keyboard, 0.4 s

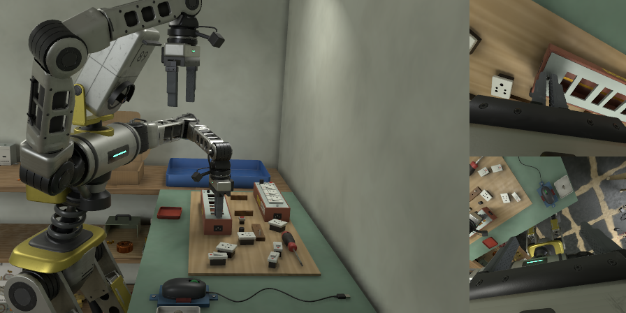R -115 99 1026, 0 100 0, -22 0 -98, 110. L -31 508 1421, 0 100 0, -29 0 96, 7. Base. Camera 1390, 1 22 98, 100 -5 0

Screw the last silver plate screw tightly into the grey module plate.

L> e51 x7
